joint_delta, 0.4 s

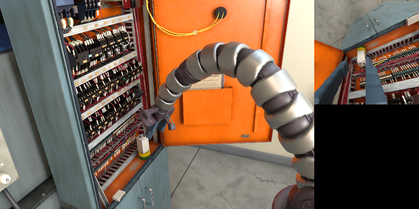R joints 19 14 3 20 -3 8 -3, 701 -260 195, 47 -15 -87, 32 95 1, 64. Torso joints 212. Camera 157 630 833, 44 -79 -42, -89 -45 -7

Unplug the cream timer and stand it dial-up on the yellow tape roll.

done
